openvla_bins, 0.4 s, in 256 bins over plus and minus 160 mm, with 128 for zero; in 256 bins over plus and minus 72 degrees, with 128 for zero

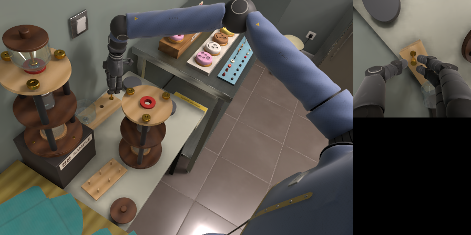R -310 -145 1277, -28 64 71, 40 75 -52, 21, tips 0 -22 176, 15 21 178, -15 22 178. Camera 1816, 18 -61 -77

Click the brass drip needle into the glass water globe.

128 129 129 128 128 128 36 128 126 129 128 128 128 128 128 128
